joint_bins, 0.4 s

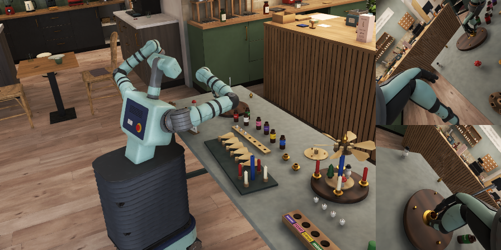R joints 108 33 -57 97 105 -136 137, 588 10 98, -1 0 -100, 98 -17 -1, 5, tips 12 28 104, 18 54 105, 4 38 103. L joints 41 102 17 102 140 -101 35, 502 378 222, 0 0 -100, -91 42 0, 81, tips 13 10 103, 18 -89 104, 3 -90 105. Torso joints 85. Base. Camera -691 -1504 928, 50 74 -45, 79 -60 -10

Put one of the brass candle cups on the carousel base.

118 101 135 95 87 148 89 0 129 129 127 128 128 128 128 128 128 128 128 129 128 128 127 129 255 128 128 128 128 128 128 128 128 128 128 128 128 128
